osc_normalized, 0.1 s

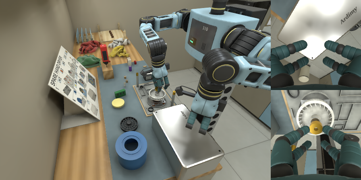R 371 105 981, -18 0 -98, -1 -100 0, 24, tips 18 -20 131, 19 21 131, -19 18 131, -19 -18 130. L 382 415 1043, 0 -1 -100, -74 -67 0, 28, tips 19 22 110, 19 -22 109, -19 -22 109, -19 22 109. Base. Camera 655 659 1440, -20 -76 -62, -96 28 -3

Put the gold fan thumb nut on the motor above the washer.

[0.000, 0.000, 0.000, 0.000, 0.000, 0.000, 0.60, 0.000, 0.000, 0.000, 0.000, 0.000, 0.000, 0.000, 0.000, 0.000, 0.000, 0.000, 0.000, 0.000, 0.000, 0.000, 0.000, 0.000, 0.000, 0.50, 0.000, 0.000, 0.000, 0.000, 0.000, 0.000, 0.000, 0.000, 0.000, 0.000, 0.000, 0.000, 0.000, 0.000, 0.000]
